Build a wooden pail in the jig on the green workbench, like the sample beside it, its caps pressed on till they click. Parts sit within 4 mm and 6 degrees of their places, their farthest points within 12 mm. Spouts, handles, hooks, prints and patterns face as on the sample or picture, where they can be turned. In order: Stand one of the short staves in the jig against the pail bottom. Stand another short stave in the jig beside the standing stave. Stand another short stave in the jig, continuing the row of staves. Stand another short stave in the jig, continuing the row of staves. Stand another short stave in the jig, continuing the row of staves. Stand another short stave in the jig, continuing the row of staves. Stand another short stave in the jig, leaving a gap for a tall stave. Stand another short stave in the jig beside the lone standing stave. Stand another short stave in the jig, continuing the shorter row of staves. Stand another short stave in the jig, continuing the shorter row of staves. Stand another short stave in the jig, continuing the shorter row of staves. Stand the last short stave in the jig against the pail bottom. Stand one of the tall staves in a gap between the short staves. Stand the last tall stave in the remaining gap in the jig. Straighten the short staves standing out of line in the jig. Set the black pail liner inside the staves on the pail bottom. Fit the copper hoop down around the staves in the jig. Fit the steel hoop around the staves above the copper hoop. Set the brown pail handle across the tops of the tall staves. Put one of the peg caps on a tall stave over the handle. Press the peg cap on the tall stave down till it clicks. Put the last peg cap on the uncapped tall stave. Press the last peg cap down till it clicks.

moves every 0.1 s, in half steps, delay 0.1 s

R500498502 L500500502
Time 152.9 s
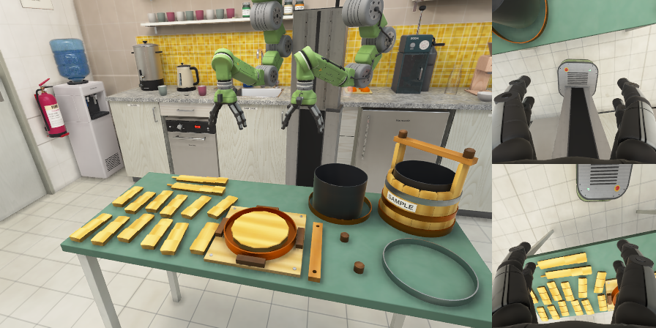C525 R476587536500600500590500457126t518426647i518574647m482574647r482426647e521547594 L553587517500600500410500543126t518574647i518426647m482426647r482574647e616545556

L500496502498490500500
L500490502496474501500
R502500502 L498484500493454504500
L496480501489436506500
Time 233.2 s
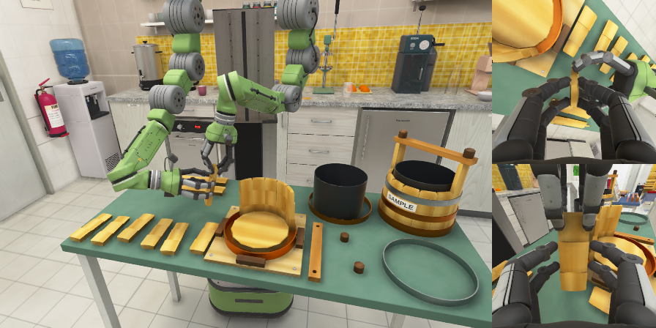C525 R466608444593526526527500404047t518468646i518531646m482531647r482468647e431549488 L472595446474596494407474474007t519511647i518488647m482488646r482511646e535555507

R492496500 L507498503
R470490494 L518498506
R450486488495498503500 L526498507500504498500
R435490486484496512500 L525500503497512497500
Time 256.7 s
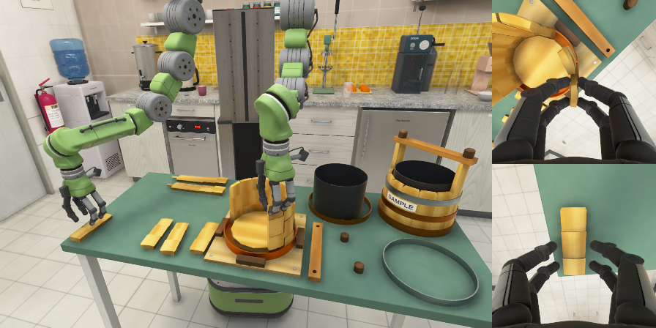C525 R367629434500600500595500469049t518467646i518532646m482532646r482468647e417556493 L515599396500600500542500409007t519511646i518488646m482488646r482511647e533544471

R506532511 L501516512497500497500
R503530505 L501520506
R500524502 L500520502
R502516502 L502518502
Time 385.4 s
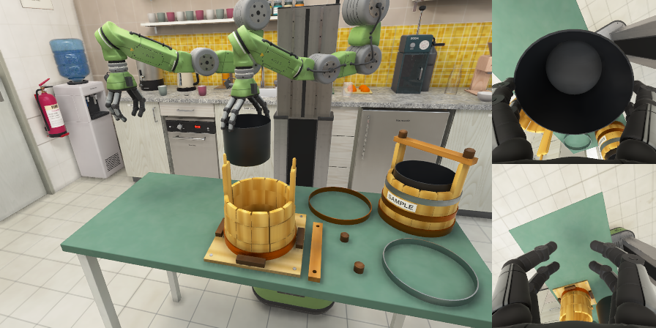C525 R393562492500600500555500584049t518467646i518532646m482532646r482468646e461522523 L499569476501600500572499570126t518588637i518412637m482412637r482588638e566530505

L574496398498530500500t500492504i500514507m500510505e533484472
L566498399498528500500
L543498407500520500500
L518498416500512500500
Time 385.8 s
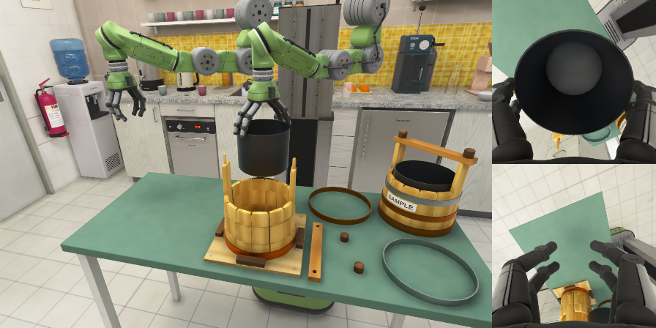C525 R393562492500600500555500584049t518467646i518532646m482532646r482468646e460522523 L512568454499600500584501554126t519588637i518412638m482412637r482588638e573527499

L496496427
R502498502 L489496443
L492496463
L498498480
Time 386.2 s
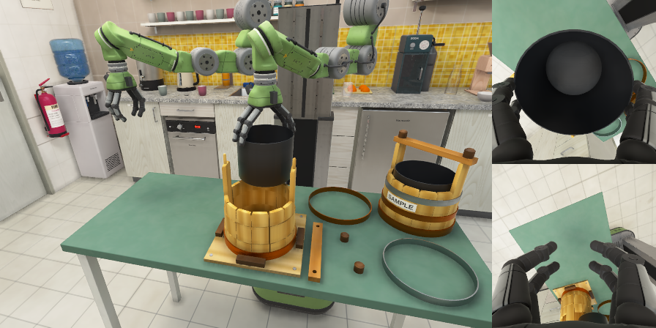C525 R393562492500600500555500584049t518467646i518532646m482532646r482468646e460522523 L511568440500600501586500551126t519588637i518412638m482412637r482588638e568524490

L503496493
hold
L503496503498500500500
hold
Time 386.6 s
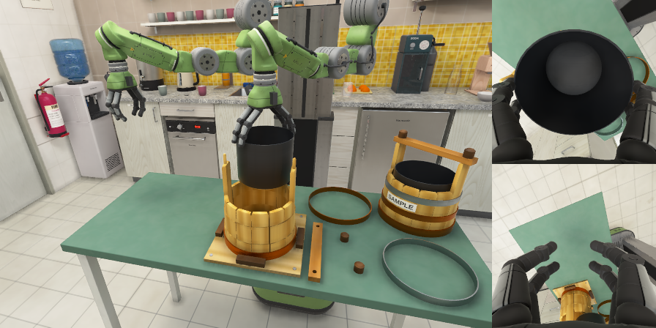C525 R393562492500600500555500584049t518467646i518532646m482532646r482468646e460522523 L511568438499600500586500551126t519588637i518412638m482412637r482588638e567524488

L498498492
L494500475
L491500459
L489500451
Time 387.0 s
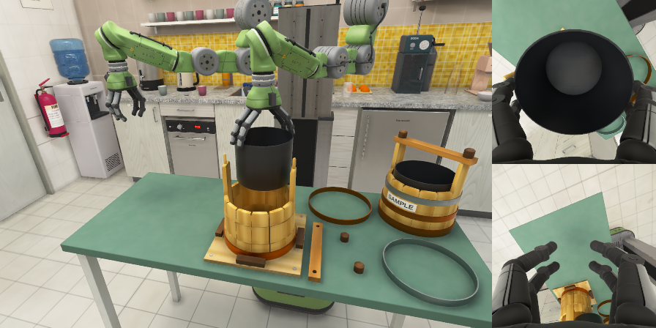C525 R393562492500600500555500584049t518467646i518532646m482532646r482468646e460522523 L510568434500600500586500551126t519588637i518412638m482412637r482588638e566523486

L489498449
L489498449e474474459
L488500456500500500500
L492502463
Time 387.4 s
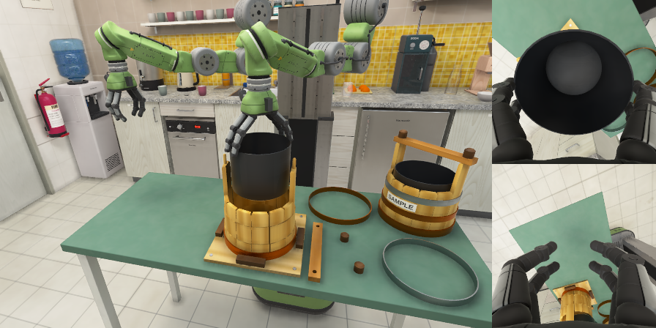C525 R393562492500600500555500584049t518467646i518532646m482532646r482468646e460522523 L507569423500600501586500551126t519588638i518412638m482412637r482588638e561520478

L496508474
L500514490
L502522500
L503532503i500515507m500509505
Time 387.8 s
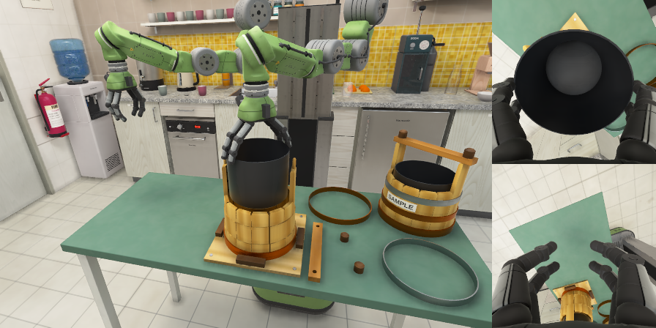C525 R393562492500600500555500584049t518467646i518532646m482532646r482468646e460522523 L505572418500600501586499551126t519588637i518412638m482412637r482588638e559518474

L505546503
L505560503
L502568502
L502572502
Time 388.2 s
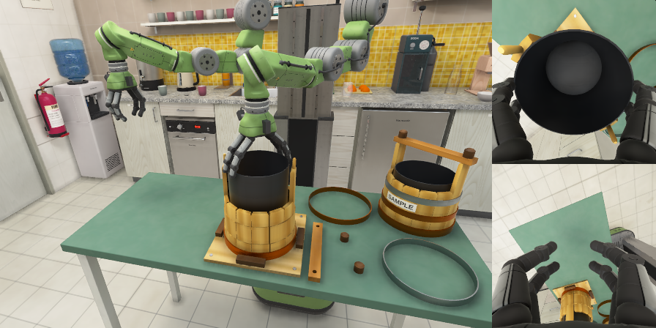C525 R393562492500600500555500584049t518467646i518532646m482532646r482468646e460522523 L505583419500600501586499551126t519588638i518412638m482411637r482588638e559523474

L502568502
L504562501
L504548501
L502534502
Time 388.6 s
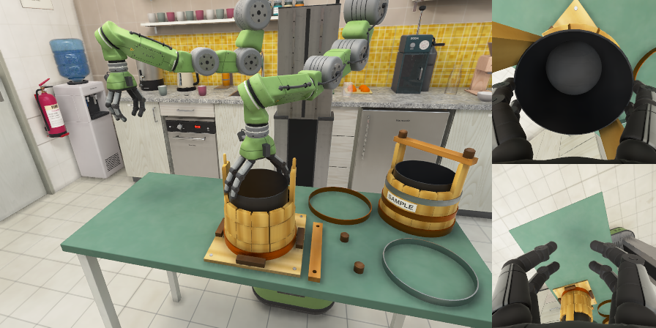C525 R393562492500600500555500584049t518467646i518532646m482532646r482468646e460522523 L505597418500600501586499551126t519588638i518412638m482411637r482588638e559529474

L503518503
hold
L505504503
hold
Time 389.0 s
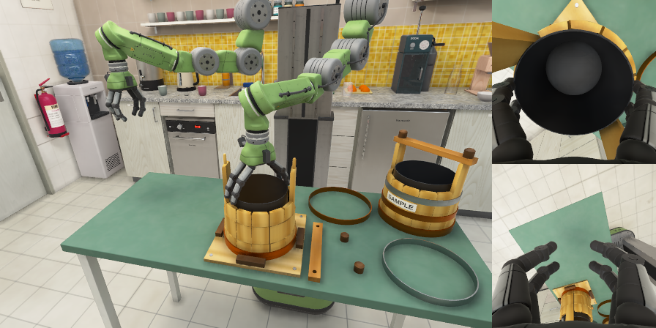C525 R393562492500600500555500584049t518467646i518532646m482532646r482468646e460522523 L505600418500600500586500551126t519588638i518412637m482411637r482588638e559531474

hold
Lt500496502i500508504m500504502r500493504
Lt500499500i500500501m500500501r500500501
Lt500501499i500499499m500499499r500501499
Lt500502499i500499499m500499499r500501499
Lt500502498i500499498m500499498r500501498
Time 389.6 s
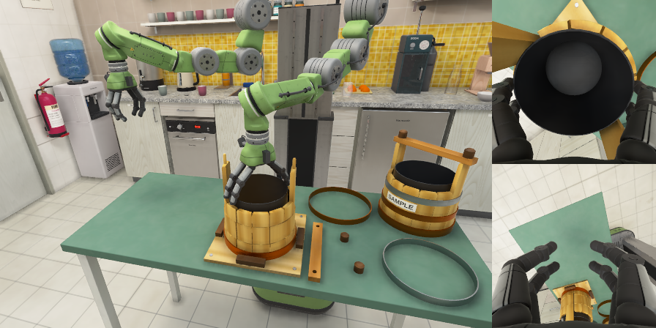C525 R393562492500600500555500584049t518467646i518532646m482532646r482468646e460522523 L505600418500600500586500551126t519589637i518410637m482409636r482590637e559531474

Lt500503498i500498498m500497498r500502498
Lt500505496i500495497m500494497r500506496
Lm500496498
Lr500504498
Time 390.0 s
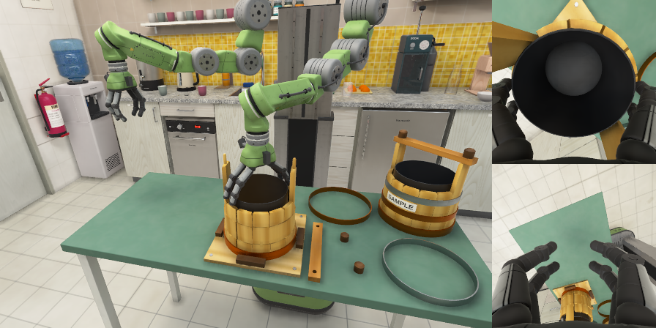C525 R393562492500600500555500584049t518467646i518532646m482532646r482468646e460522523 L505601418500600500586500551126t519592634i518408634m482406634r482592635e559531474

hold
hold
L502496502
L502482502
L502462502
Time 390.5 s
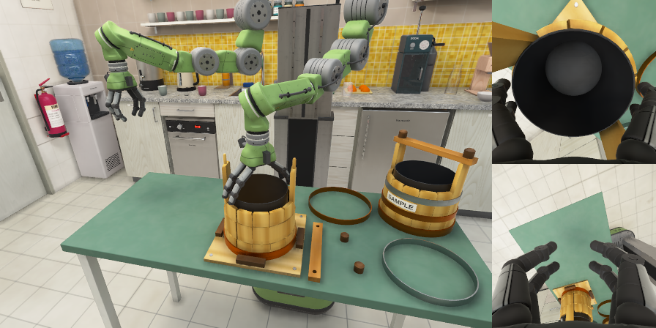C525 R393562492500600500555500584049t518467646i518532646m482532646r482468646e460522523 L505601418500600500586500551126t519595632i518405633m482404633r482596633e559531474

L504454501
L505456503
L503468503
L502484502e497484497
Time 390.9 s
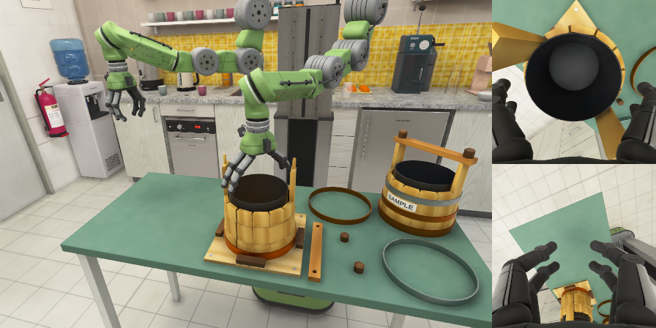C525 R393562492500600500555500584049t518467646i518532646m482532646r482468646e460522523 L505592418500600500586500551126t519595632i518405633m482404633r482596633e559529474

hold
hold
hold
hold
hold
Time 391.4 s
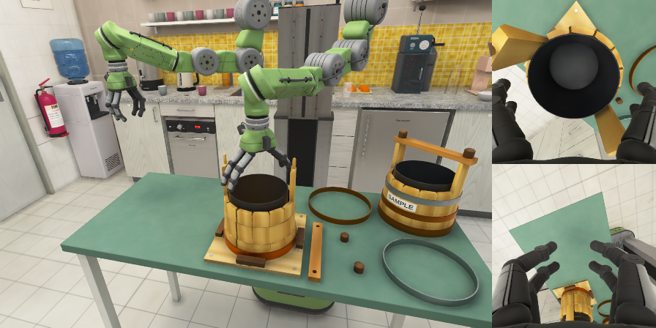C525 R393562492500600500555500584049t518467646i518532646m482532646r482468646e460522523 L505591418500600500586500551126t519595632i518405633m482404633r482596633e559527474

L505498503
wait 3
R523506493500504500500t500505500i500495500m500495500r500505500 L502482502t500494505i500506504m500505503r500494503
R545514482500510500500t500510500i500491500m500491500 L502462502t500489509i500512508m500511507r500489508
R573526468500516500500i500496500m500496500 L504436501t500488509i500512508m500512508r500488508
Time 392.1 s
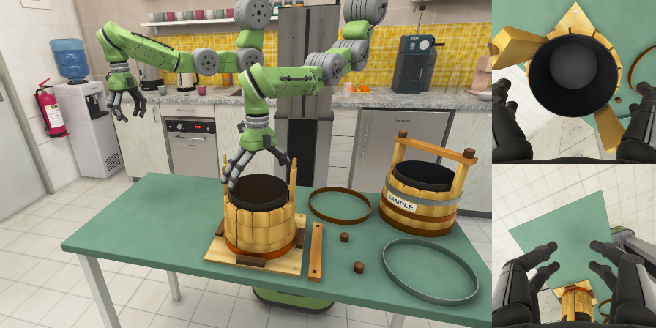C525 R395563491500600500557500582045t518469646i518531646m482530646r482469646e462522523 L505589418500600500586500551126t519592634i518407634m482406634r482593634e559527474

R595534457500520500500t500504500i500496500m500496500r500505500 L507420503t500488508i500510507m500510507r500488508
R610540451500522500500t500502500i500497500m500497500r500505500 L505414503t500488507i500512507m500511507r500487508
R612542449500524500500t500499500i500500501m500500501r500501500 L506424501500502500500i500512506m500512506r500487506
R614544448500526500500t500504499i500495499m500495499r500505499 L516448499500510500500t500492503i500512504m500513505r500488504
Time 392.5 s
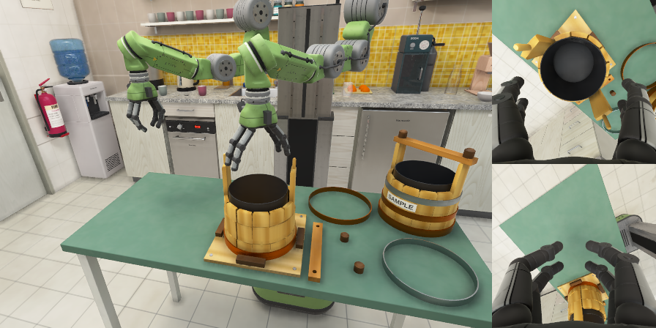C525 R415571481499600500568501573032t518476646i518525646m482525646r482475646e475528523 L506573418500600500586500551126t519577645i518420643m482419643r482579644e559521474

R614546448500526498500t500500501i500499500m500499500r500502500 L530470495500518500500t500494501i500511502m500512503r500488502
R614544450500524498500t500502500i500496499m500496499r500504499 L547488492502528500500t500495500i500511501m500510501r500488500
R614544452500524498500t500504499i500492498m500492498r500508498 L563492488502538500500t500496500i500513500m500512500r500488500
R618544458500524498500t500499500i500500501m500500501r500499501e546526514 L582496484500550500500t500495500i500512500m500512500r500489500e544492505
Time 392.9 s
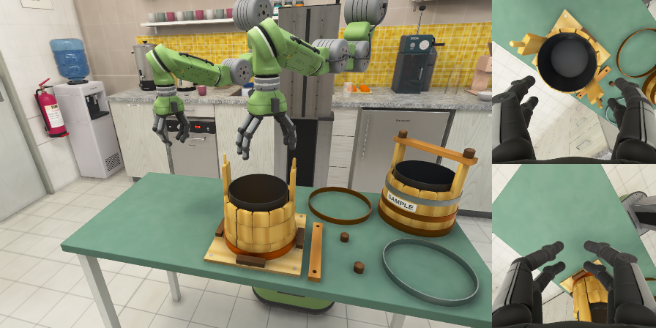C525 R438580470499600500580500560029t518478646i518523646m482522646r482478646e489533526 L513567417500600501593500537118t519569647i518435647m482434647r482563647e562518474

R621542463500524498500r500498501e542532515 L594496481500560500500t500491500i500512500m500512500r500488500e551490507
R622542469500526498500t500497501 L602494480500564500500t500490500i500512500m500512500r500488500e553490507
R621542473500526498500 L602494480500564500500t500490500i500512500m500512500r500488500e550488505
R622544477498524498500 L604494477500566498500t500491500i500512500m500512500r500488500e548494504
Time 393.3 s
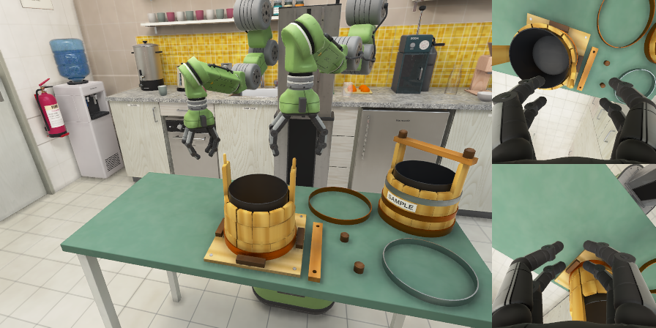C525 R463590463499600501590500544029t518477646i518522647m482522647r482478646e499538529 L532566412499600500600501495093t519559647i518450647m482448647r482550647e573516476

R623544481498522500500 L604494477500566498500t500491500i500512500m500512500r500488500e545500500
R624542487500522498500 L602494478500566500500t500491500i500512500m500512500r500488500e543502501
R625540491500524498500 L602496478500566500500t500490500i500512500m500512500r500488500e541502499
R626540497500524498500 L602496480500566498500t500490500i500512500m500512500r500488500e538502496
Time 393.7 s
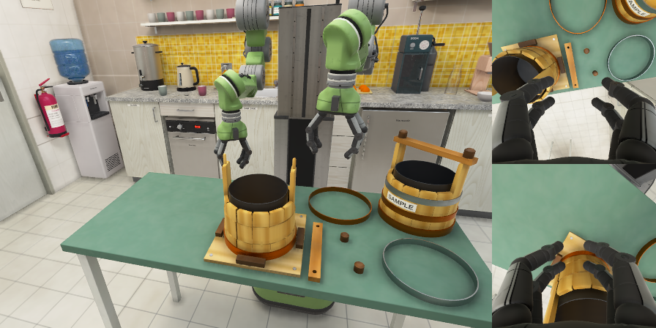C525 R489599459499600500596501528029t518477646i518523647m482522647r482477646e505540534 L554565407499600500586501449069t519548647i518463647m482462647r482536647e583516477

R625540501500522498500 L602494480500566498500t500490500i500512500m500512500r500489500e538502496
R626540503500522498500 L602492478498566498500t500489500i500505500m500505500r500495500e538500494
R626540503500522498500e507502494 L602494478500566498500t500488500i500505500m500505500r500495500e536504488
R625540501500522498500e517506482 L600494480500566498500t500488500m500504500e536496486
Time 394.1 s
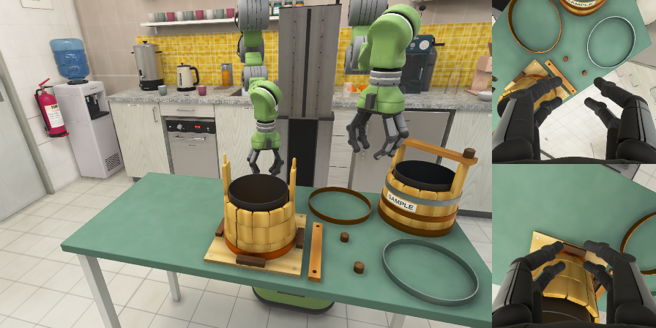C525 R516607459498600501599501511029t518477646i518523647m482523647r482477646e508541535 L575564402499600500553500415045t519535647i518474647m482473647r482525647e592516476

R623538501499522496500e521508473 L600494478500566500500t500499499i500503499m500503499r500497499e535494484
R621538502499522496500e526508470 L598494478500566500500t500496499i500509498m500510498r500492498e535490484
R613536502500520498500e530508467 L594494479498562498500t500495500i500501500m500501500r500499500
R586538501500516498500 L579494485498552498500t500496500i500502500m500502500r500498500
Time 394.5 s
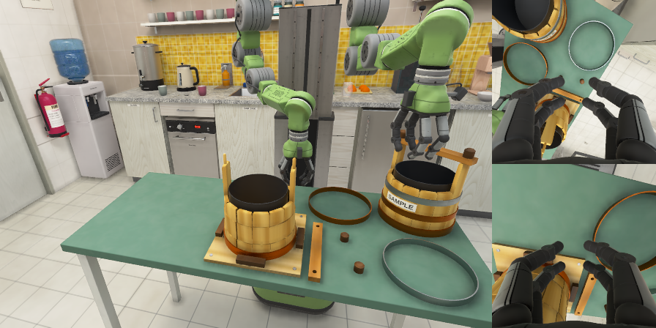C525 R541616459499600500600501495029t518477646i518523647m482523647r482477646e512542531 L596563397499600501508501400033t519528646i518480646m482479646r482520646e599515473

R558542502500510498500 L565496490500542498500t500494499i500506499m500506499r500494499
R527546500 L545496492500532498500t499500500i500498500m500498500r500502500
R508546500 L528496496500522500500t500499501i500497501m500497501r500503501
R498528502 L510496500t500500501
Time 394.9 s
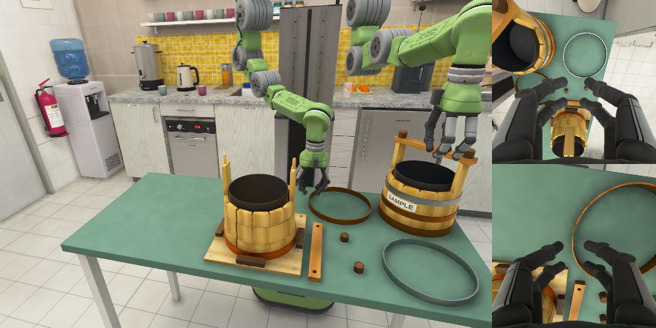C525 R552625459499600501599501489029t518477646i518523647m482523647r482477646e517545525 L609563394500600500480500402025t518523646i518482646m482481646r482518646e605512471

Lr500503501
L499498504498500498500m500499500
R498500502
R498500502
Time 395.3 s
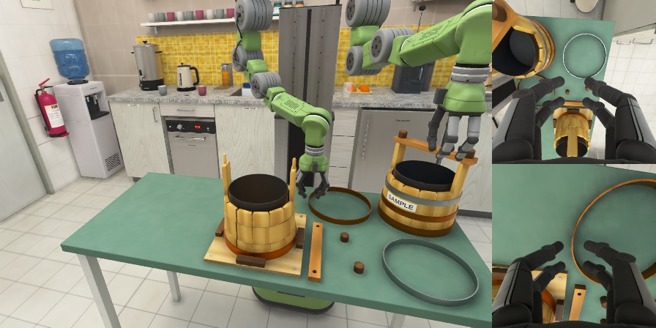C525 R552628459499600500599501489029t518477646i518523647m482523647r482477646e517546525 L610563394500600500477500403029t518523647i518478647m482477647r482522647e606512470

hold
hold
L496498501
R496498501 L494498501
L495498503
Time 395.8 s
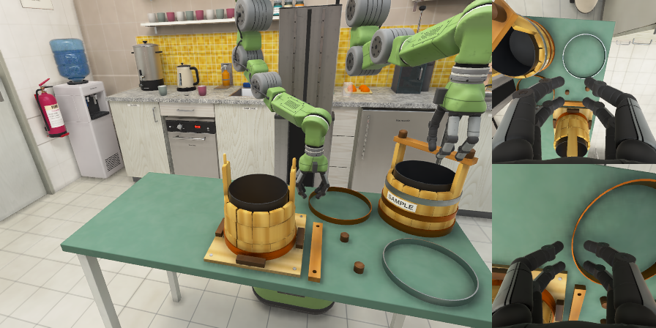C525 R552628459499600500599501489029t518477646i518523647m482523647r482477646e517546525 L610563394500600500478500403029t518523647i518478647m482477647r482522647e606512471

hold
hold
R497520505500502498500
R497542505
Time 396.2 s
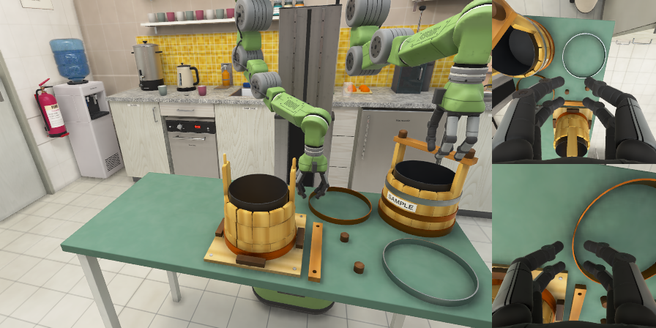C525 R552628459499600500599501489029t518477646i518523647m482523647r482477646e517546525 L610563394500600500478500403029t518523647i518478647m482477647r482522647e605512471

R497548505
R498538502498500500500
R498520502
R498506502
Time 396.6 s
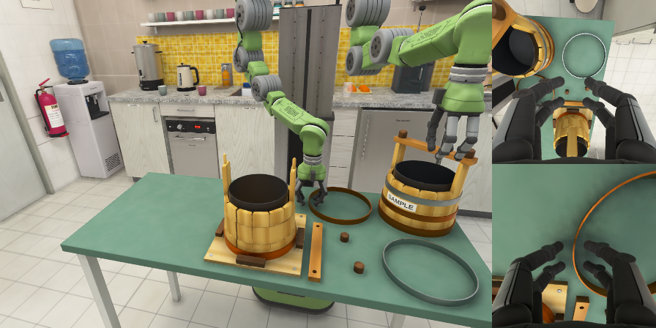C525 R551637459500600500599500488029t518477646i518523647m482523647r482477646e517549524 L610563394500600500478500403029t518523647i518478647m482477647r482522647e605512471

hold
hold
Rt500502500i500497500m500497500r500502500
Rt500505500i500494500m500495500r500505500
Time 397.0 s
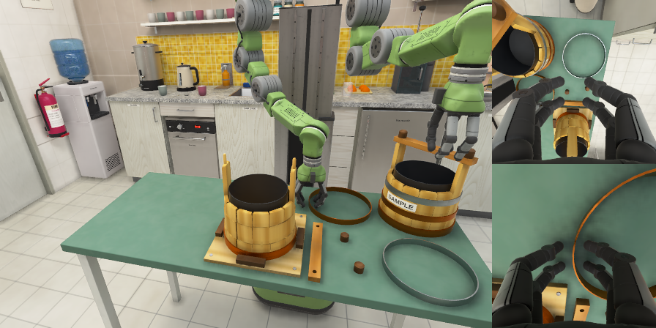C525 R551638459500600500599500488029t518477646i518523647m482523647r482477646e517549524 L610563394500600500478500403029t518523647i518478647m482477647r482522647e605512471

Rm500495500
Rt500505500i500494500m500495500r500505500
Rt500505500i500494500m500495500r500505500
Rt500505500i500494500m500495500r500505500
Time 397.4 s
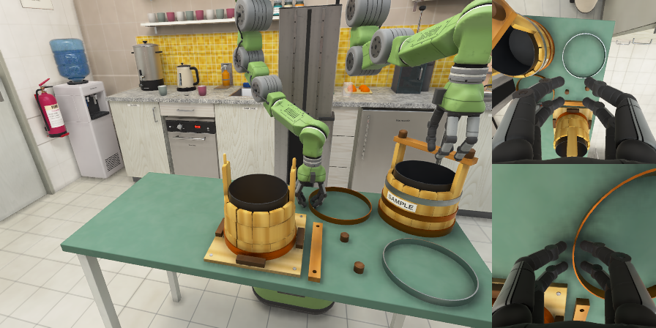C525 R551638459500600500599500488018t518483646i518516647m482517647r482483646e517549524 L610563394500600500478500403029t518523647i518478647m482477647r482522647e605512471

Rt500505500i500494500m500494500r500505500
Rt500505500i500494500m500494500r500505500
Rt500505500i500494500m500494500r500505500
Rt500505500i500494500m500494500r500505500
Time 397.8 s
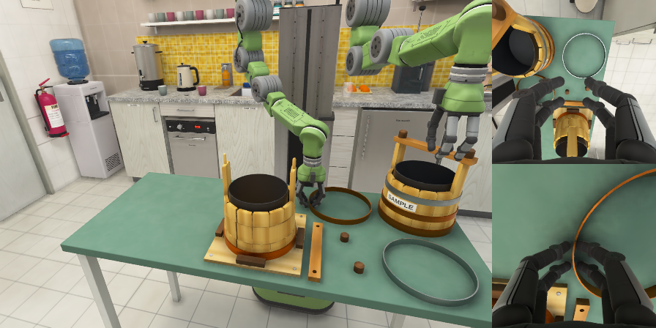C525 R551638459500600500599500488005t518489646i518510647m482511647r482488647e517549524 L610563394500600500478500403029t518523647i518478647m482477647r482522647e605512471

Rt500505500m500494499r500505500
Rt500505500i500499499r500505500
Rt500503498i500492496m500494497r500505498
Rt500511494i500480490m500482491r500516492
Rt500518489i500469482m500471483r500526484
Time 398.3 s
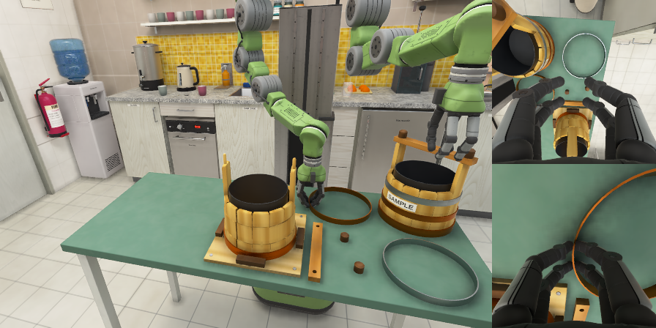C525 R551637459500600500599500488000t518493647i518508647m482508647r482492647e517549524 L610563394500600500478500403029t518523647i518478647m482477647r482522647e605512471

Rt500521488i500467479m500468480r500529481
R495498505i500469480m500470481r500529481
R481498516
R461498529e491500514 Le500518492
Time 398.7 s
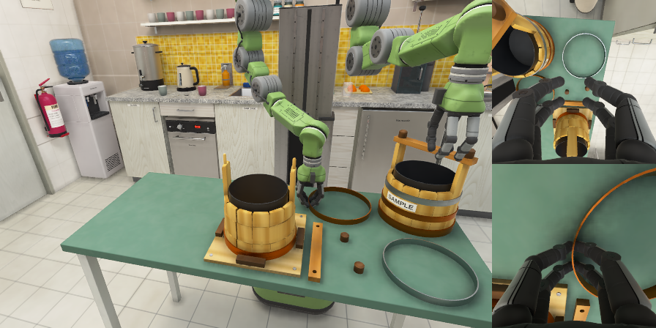C525 R551638459500600500599500488000t519494646i518505646m482505646r482493646e517549524 L610563394500600500478500403029t518523647i518478647m482477647r482522647e605512471

R445498541
R437498549
R434498552
R435498551
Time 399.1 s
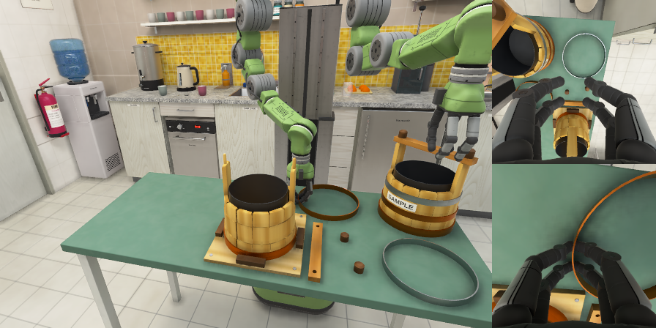C525 R541638467500600500599500488000t519494646i518506646m482505646r482493646e512549534 L610563394500600500478500403029t518523647i518478647m482477647r482522647e605515470

R435498549 L498498502
R437500547
R444500543
R455500537
